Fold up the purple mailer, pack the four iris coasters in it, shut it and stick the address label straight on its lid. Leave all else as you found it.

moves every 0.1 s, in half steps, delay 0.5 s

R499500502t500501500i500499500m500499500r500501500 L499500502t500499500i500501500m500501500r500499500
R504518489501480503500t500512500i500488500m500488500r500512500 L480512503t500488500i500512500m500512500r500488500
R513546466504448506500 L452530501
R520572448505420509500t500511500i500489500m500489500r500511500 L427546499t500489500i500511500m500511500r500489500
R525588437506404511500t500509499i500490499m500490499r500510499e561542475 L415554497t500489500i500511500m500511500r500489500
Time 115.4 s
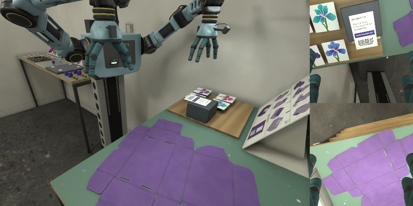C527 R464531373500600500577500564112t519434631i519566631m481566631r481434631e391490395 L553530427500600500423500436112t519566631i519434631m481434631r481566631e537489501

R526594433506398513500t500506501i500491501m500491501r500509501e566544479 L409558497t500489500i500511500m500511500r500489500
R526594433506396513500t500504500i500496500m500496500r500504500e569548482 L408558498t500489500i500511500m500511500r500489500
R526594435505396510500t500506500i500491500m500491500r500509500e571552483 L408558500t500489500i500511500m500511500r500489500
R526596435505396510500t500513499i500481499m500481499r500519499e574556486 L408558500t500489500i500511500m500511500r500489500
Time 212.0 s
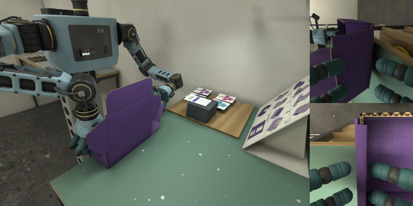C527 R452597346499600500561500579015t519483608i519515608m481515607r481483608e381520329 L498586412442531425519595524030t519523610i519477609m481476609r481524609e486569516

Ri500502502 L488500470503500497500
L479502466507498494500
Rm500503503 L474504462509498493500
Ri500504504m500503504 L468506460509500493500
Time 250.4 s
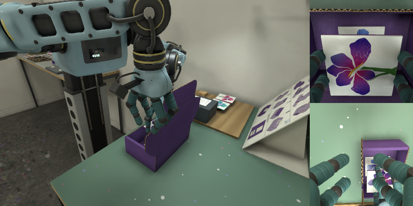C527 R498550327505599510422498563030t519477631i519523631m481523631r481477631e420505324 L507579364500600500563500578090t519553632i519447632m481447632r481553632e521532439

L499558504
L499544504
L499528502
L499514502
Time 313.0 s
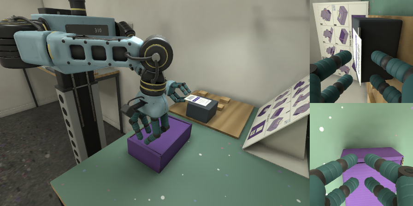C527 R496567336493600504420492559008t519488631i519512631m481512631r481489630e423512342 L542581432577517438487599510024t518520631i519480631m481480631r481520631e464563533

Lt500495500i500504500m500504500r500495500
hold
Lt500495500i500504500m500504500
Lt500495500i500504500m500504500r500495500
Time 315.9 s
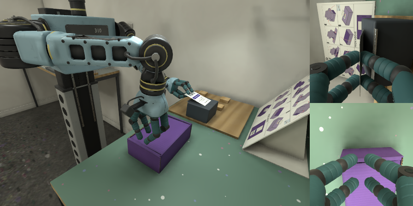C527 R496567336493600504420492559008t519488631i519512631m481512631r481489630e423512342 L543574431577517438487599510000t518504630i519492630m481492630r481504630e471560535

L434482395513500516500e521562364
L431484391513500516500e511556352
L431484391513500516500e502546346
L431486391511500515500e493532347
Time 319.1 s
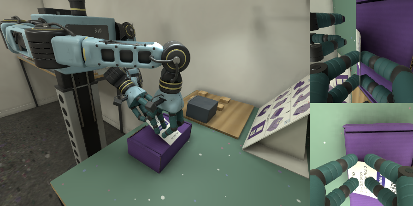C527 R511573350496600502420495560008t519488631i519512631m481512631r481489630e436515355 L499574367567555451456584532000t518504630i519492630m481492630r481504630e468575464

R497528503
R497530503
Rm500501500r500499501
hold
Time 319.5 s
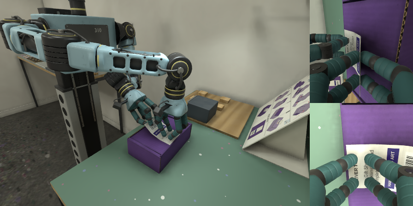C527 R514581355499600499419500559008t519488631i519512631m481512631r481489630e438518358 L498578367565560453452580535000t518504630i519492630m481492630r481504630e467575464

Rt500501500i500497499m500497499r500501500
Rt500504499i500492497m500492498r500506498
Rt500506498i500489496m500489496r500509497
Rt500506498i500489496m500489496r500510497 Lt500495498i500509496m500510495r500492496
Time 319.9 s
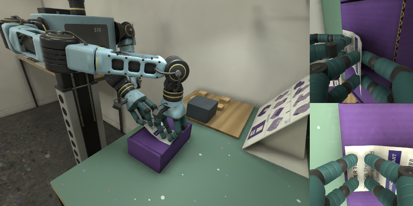C527 R514582355501600498419502559007t519488630i519512631m481512630r481489630e437519357 L498579367565560453452580535000t518504630i519492630m481492630r481504630e467575464

Rr500507498 Lt500498500i500503499m500503499r500497499
Ri500496499m500495499r500505499 Lt500501500i500499500m500499500r500501500
Rt500503500i500498499m500496499r500504499 Lt500503500i500497500m500496500r500503500
Rt500502500r500503499 Lt500505500i500495500m500495500r500505500
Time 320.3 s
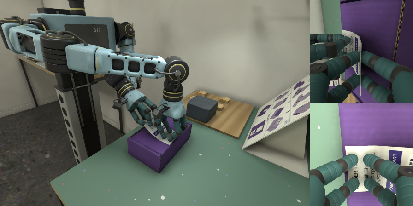C527 R514582355501600498419502559001t519490629i519506629m481507629r481492629e438519357 L498579367565560453451580535000t518504630i519492630m481492630r481504630e467575464

Rm500497499 Lt500511500i500490500m500491500r500511500
Ri500499499m500498499 Lt500512500i500494500m500495500r500512500
Rr500503500 Lt500511500r500511500
Ri500498499m500497499 Lt500507500r500508500
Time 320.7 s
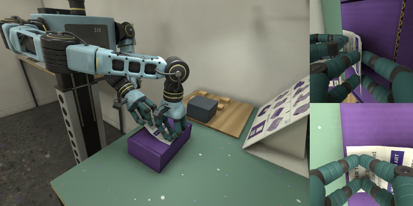C527 R514582355501600498419502559000t519491628i519504628m481506628r481493628e438519357 L497578367565560453451580535000t518506631i519491631m481491631r481506631e467575464

Rt500503500i500496498m500495499r500505499 Li500500501
R494524504i500495498m500494498 Lt500498499i500503499m500503499r500496499
Lt500491498i500510497m500510497r500486496
Lt500485495i500518492m500518493r500478492
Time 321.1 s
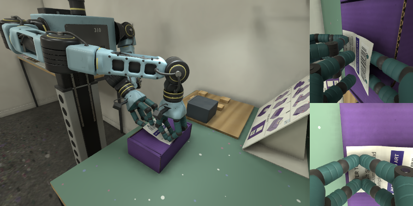C527 R514582355501600498419502559000t519491628i519505628m481506628r481493628e437519357 L498579367565560453452580535018t518518631i519484631m481485631r481517631e467575464

Lt500486495i500519491m500519491r500479491
Lt500493498i500509496m500509496r500490496
Ri500497499m500495499 Lt500498500i500502500m500505499r500495499
Lt500501501i500499501m500501500r500498500
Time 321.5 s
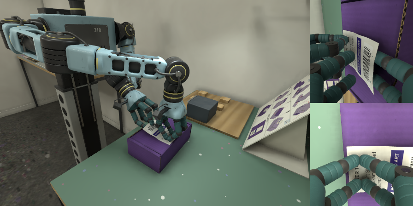C527 R514582355501600498419502559000t519491628i519504628m481506628r481493628e437519357 L498579367565560453452580535015t518518630i519486630m481487630r481517630e467575464

Lt500502502i500498502m500499501r500501501
Rm500496499r500504499 Lt500503502i500496502m500498501r500503501
Rt500502500i500498499 Lt500503501i500495502m500497501r500503501
Rm500497499r500503499 Li500495502m500496502r500503501
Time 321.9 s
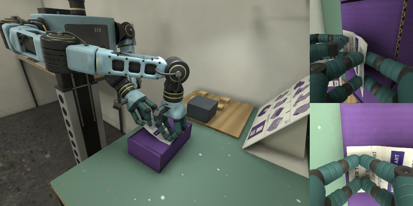C527 R514582355501600498419502559000t519491628i519504628m481506628r481493628e437519357 L498579367565560453452580535000t518509628i519495627m481495628r481508628e467575464

Lt500502501i500496502m500496502
Li500497501m500496501r500502500
L503502499t500502501i500497501m500497501r500502501
Rt500503500i500497499m500496499r500504499
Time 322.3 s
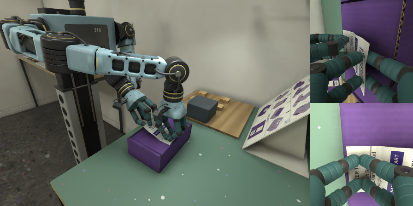C527 R514582355501600498419502559000t519491628i519504628m481506628r481493628e437519357 L497578367565560453452580535003t518512630i519492629m481493629r481510630e467575464

hold
Rr500505499 Lm500499500r500501500
hold
hold
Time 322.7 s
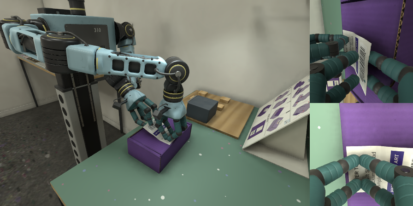C527 R514582355501600498419502559000t519491628i519504628m481505628r481493628e438519358 L497578367565560453452580535009t518514631i519488630m481489630r481513630e467575464

R497524503 L499500504i500499500
R497524501 L493500506r500501500
L493500508
Rt500502500i500498499m500497499r500503499 L491500507
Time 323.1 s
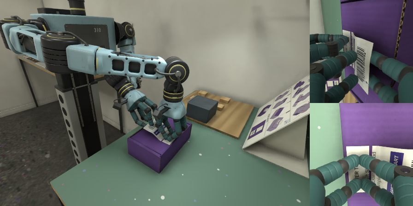C527 R514582355501600498419502559000t519491628i519504628m481506628r481493628e438519358 L498579367565560453452580535012t518515631i519487631m481488631r481513631e467575464

R500524500r500502500 L488500508
Rt500500501i500499499m500498500 L488498508
L486498509
L486496509
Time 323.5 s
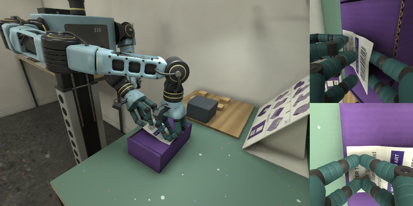C527 R514582355501600498419502559000t519492628i519504628m481506628r481494628e438519358 L497579368565560453452580535013t518515631i519486631m481488631r481514631e467575464

L483496511
R498524499500502500500 L480496514
L476496517
L476494517t500501500i500498501m500496501r500502500
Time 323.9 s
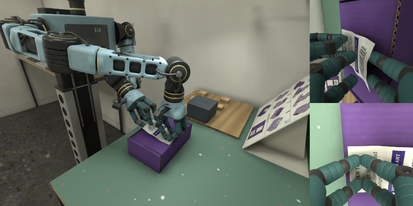C527 R514582355500600499419501559000t519493628i519506628m481507628r481495628e438519358 L497579368565559453452580535013t518515632i519486631m481488631r481515631e467575465

L491498507502500501500r500502500
Li500498500
L500502500
hold
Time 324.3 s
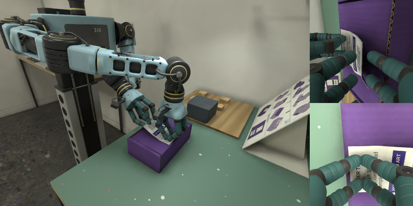C527 R514582355501600499419502559000t519493628i519506628m481507628r481495628e438519358 L494578370565560452452580535013t518515631i519486631m481488631r481514631e466576466

hold
hold
hold
hold
L503502497
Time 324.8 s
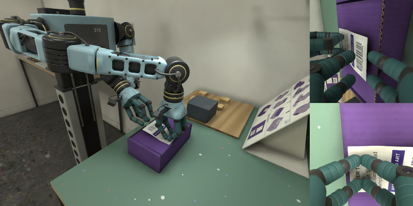C527 R514582355501600499419502559000t519493628i519506628m481507628r481494628e438519358 L492578372564560453452580536015t518516631i519484631m481484631r481516631e465576467

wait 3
R500518500i500498500r500501500 L491498507
R500512500t500497502i500502501m500501501r500497501 L476492517498500499500
R500506500t500492502i500508502m500507502r500491502 L463482529497500497500e493508517
R500504500t500489503i500513503m500512503r500487503 L455472534494500493500
R500502500t500488503i500513503m500513503r500487503 L455460534492500488500
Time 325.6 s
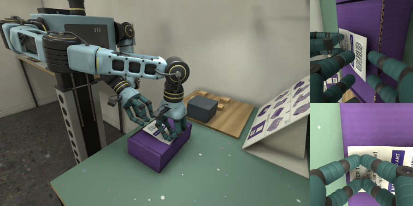C527 R514582355501600499419502559000t519493628i519506628m481507628r481494628e438519358 L492578371564560453452580536015t518516631i519484631m481484631r481516631e465576466

R497500501t500488503i500513502m500513503r500487503 L457452533491500486500
R497498501t500489503i500510502m500511502r500488503 L463446529489498483500
R497496501i500508501 L469446524489498485500
R497490501i500502500m500506501 L479460515
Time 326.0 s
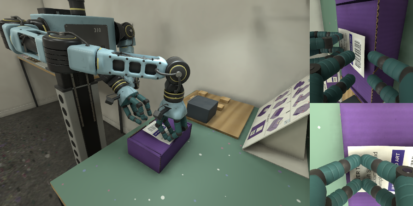C527 R514582355501600499419501559000t519491628i519508629m481508628r481492628e438519358 L488576374565559452453581535015t518516631i519484631m481484631r481516631e464577469

R495484502t500502500i500499500r500501500 L488478508496500494500
R494478504t500504499i500497500m500498500r500504500 L494490504
R492478503i500497500m500496500
R495484502
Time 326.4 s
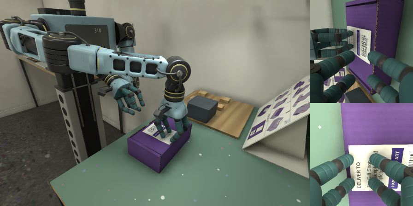C527 R515582355501600499420501559025t519479631i519521631m481520631r481480631e438519358 L482568379569551449459586530015t518516631i519484631m481484631r481516631e463578471

R497490503
Ri500499500m500498500
hold
hold
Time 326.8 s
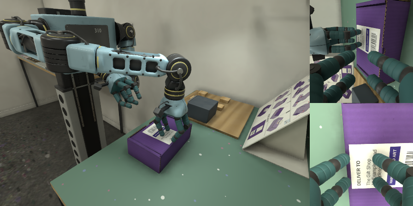C527 R514579355500600499420501559025t519480632i519521631m481523632r481479632e437517357 L480564381571547447462588528015t518516631i519484631m481484631r481516631e463578471

hold
hold
L497500503
L494498504
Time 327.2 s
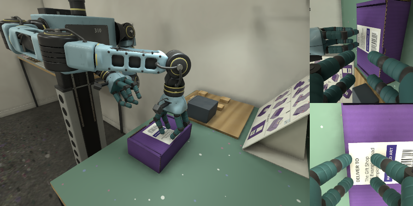C527 R514578355500600499420501559022t519481631i519519631m481519632r481481632e437517356 L480564381571547447462588528015t518516631i519484631m481484631r481516631e463578471

hold
L497498503
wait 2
R484500513
R468500526e474494466
R456500534e467490457
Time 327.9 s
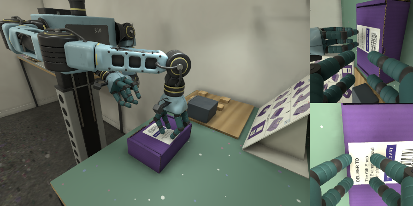C527 R514578355500600499420501559022t519481631i519519631m481519631r481481632e437517356 L479564381571547447462588528015t518516631i519484631m481484631r481516631e463578471

R455504534499500497500e465496458
R463512529e473502470
R475518520499500497500
R487524512
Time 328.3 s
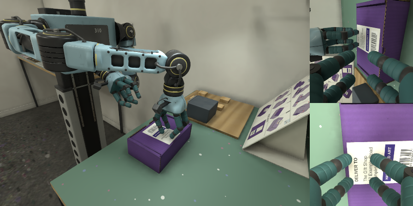C527 R512578357501600499420501559022t519481631i519519631m481519632r481481632e435517354 L479564381571547447462588528015t518516631i519484631m481484631r481516631e463578471

R493524506
R497520503
R497514501
hold
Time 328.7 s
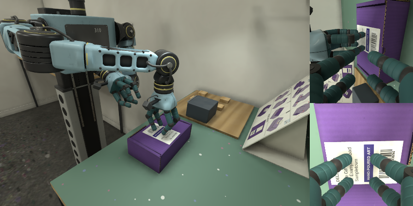C527 R506579361502600498420503559022t519481631i519519631m481519632r481481632e430516348 L479564381571547447462588528015t518516631i519484631m481484631r481516631e463578471

R497510501m500501500r500501500
R499498502
R497488501
R491478507498500499500m500501500
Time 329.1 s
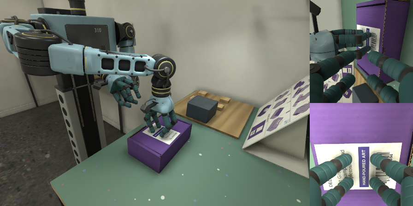C527 R506582362503600498420504559022t519481631i519519631m481518631r481481631e430517348 L479563381571547447462588528015t518516631i519484631m481484631r481516631e463578471

R484474513497500497500
R477482519
R475498520497500497500
R480514514
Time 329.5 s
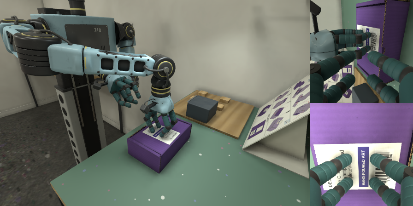C527 R506582362503600498420503559022t519481631i519519631m481519631r481481631e430517348 L479564381571547448462588528015t518516631i519484631m481484631r481516631e463578471

R488524508
R493526506
R496522505
hold
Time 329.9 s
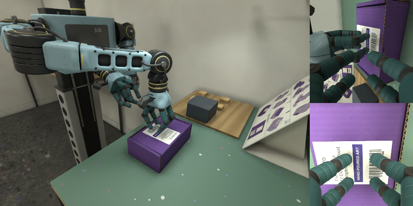C527 R503579364505600496420506559022t519481631i519519631m481519631r481481631e427516345 L479564381571547447462588528015t518516631i519484631m481484631r481516631e463578471

hold
Ri500502501
hold
Ri500503501
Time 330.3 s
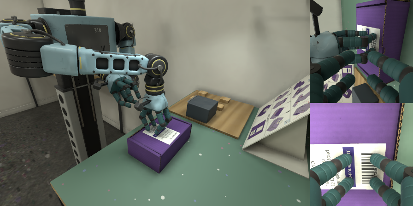C527 R501582365505600496420506559021t519481631i519518631m481518631r481481631e426517344 L479564381571547447462588528015t518516631i519484631m481484631r481516631e463578471

Rm500503502
Ri500504501
hold
R500506500t500488500i500518501m500517501r500486499 Lt500512500i500489500m500489500r500511500
R500496500t500486500i500523501m500522501r500481499 Lt500517500i500483500m500483500r500517500
R500482500498500499500i500525500m500525500r500482499
R497468501i500520500m500522500r500493500
R496448500500500500500i500506500m500508500r500500501
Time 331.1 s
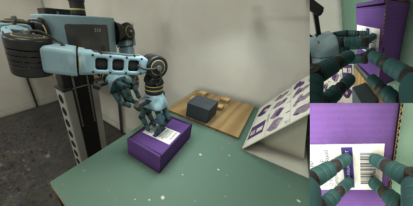C527 R501582365505600496420506559020t519481631i519517630m481518630r481481631e426518344 L479564381571547447462588528015t518516631i519484631m481484631r481516631e463578471

R493432497503500503500i500495500m500496500r500502501e500466496
R480420486506500507500i500491500m500491500r500502500
R459410467507500509500
R436410449505500509500
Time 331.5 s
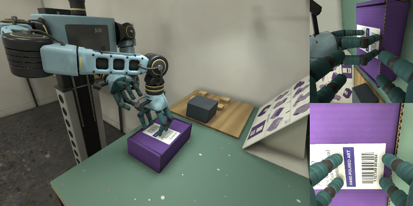C527 R501580365505600496420506559056t519467631i519540631m481539631r481464631e426517344 L479564381571547447462588528047t518532632i519469631m481469632r481531631e463578471

R416418430
R402436416e409476447
R396456403e393480450
R411474416e408488462
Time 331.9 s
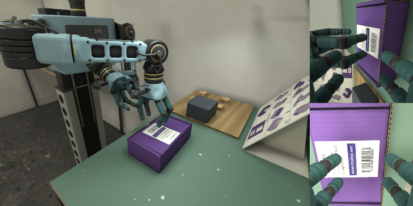C527 R498568363503600498420503559052t519467631i519535631m481535631r481467631e423511342 L479564381571547447462588528049t518532631i519467631m481467631r481533631e463579471

R444486446e446500479
R473494476e480502492
Re496500499
R497500501
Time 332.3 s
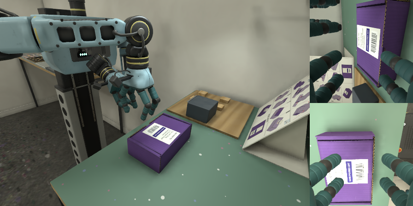C527 R484557350501600499420501559051t519467631i519534631m481534631r481467631e409506333 L479563381571547447462588528049t518533631i519467631m481467631r481533631e463578471

hold
hold
hold
hold
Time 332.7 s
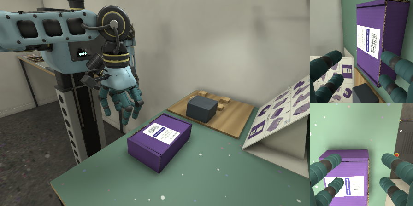C527 R477555343500600500420500559051t519467631i519534631m481534631r481467631e401506330 L479564381571547447462588528049t518533631i519467631m481467631r481533631e463578471

hold
hold
hold
hold
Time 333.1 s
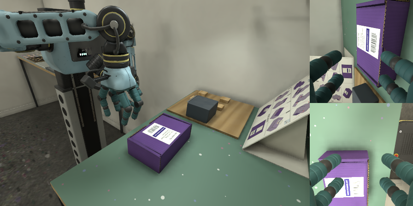C527 R477555342500600500420500559051t519467631i519534631m481534631r481467631e401506330 L479564381571547447462588528049t518533631i519467631m481467631r481533631e463578471

hold
hold
hold
hold
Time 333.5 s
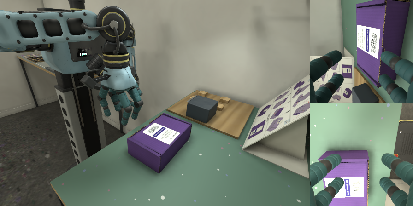C527 R477555342500600500420500559051t519467631i519534631m481534631r481467631e401506330 L479564381571547447462588528049t518533631i519467631m481467631r481533631e463578471

hold
hold
hold
hold
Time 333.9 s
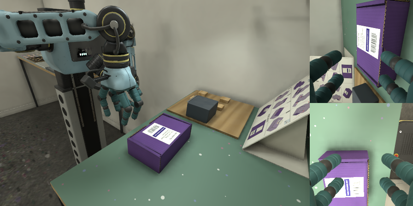C527 R477555342500600500420500559051t519467631i519534631m481534631r481467631e401506330 L479564381571547447462588528049t518533631i519467631m481467631r481533631e463578471

done
